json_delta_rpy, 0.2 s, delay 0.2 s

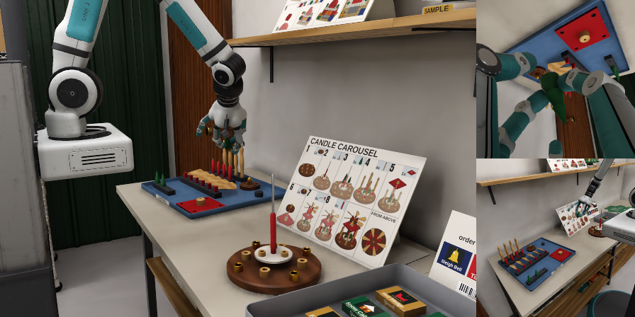R 469 58 275, 18 52 -83, -20 85 49, 131, tips 0 -43 146, 16 -4 147, 52 72 147, -52 72 147, -14 -4 147. Base. Camera -19 -1116 506, 40 89 -22, 91 -41 -2

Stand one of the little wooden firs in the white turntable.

{"arm": {"position": {"x": -6.8, "y": -52.2, "z": 16.6}, "rotation": {"roll": 2.1, "pitch": -2.6, "yaw": -6.7}}}
